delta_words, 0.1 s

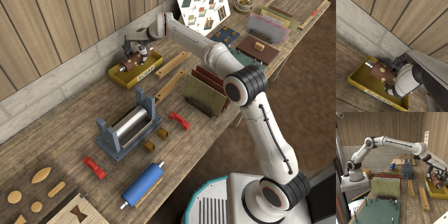R -112 830 901, -5 100 4, -76 -6 64, 50, tips 22 32 176, 34 103 178, 9 103 178, -15 60 80, -31 60 72. Base. Camera 915, 4 82 58, 100 -5 0

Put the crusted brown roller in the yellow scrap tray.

R right 1 down 23 away 4 tipaway 0 close 15t502526493i498486497m499486496r500500500l501500500 B500500500
